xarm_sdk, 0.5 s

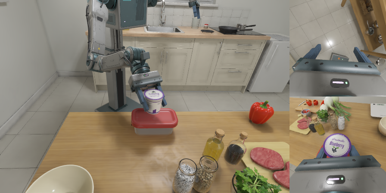R 780 -530 1008, 78 -31 -55, -37 -93 0, 60. L 439 380 1198, 43 -8 -90, 22 -96 19, 110. Camera 1039 -888 1326, -55 64 -54, 74 67 4
right.set_servo_cartesian([779.6, -529.9, 1007.9, 179.5, -56.9, -21.1])
right.set_gripper_position(462)
left.set_servo_cartesian([439.1, 380.2, 1197.9, 168.3, -23.0, 17.4])
left.set_gripper_position(850)

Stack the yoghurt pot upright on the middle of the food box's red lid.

right.set_servo_cartesian([783.0, -522.1, 997.7, 179.8, -57.0, -21.2])
right.set_gripper_position(448)
left.set_servo_cartesian([438.8, 380.0, 1198.0, 168.2, -23.1, 17.4])
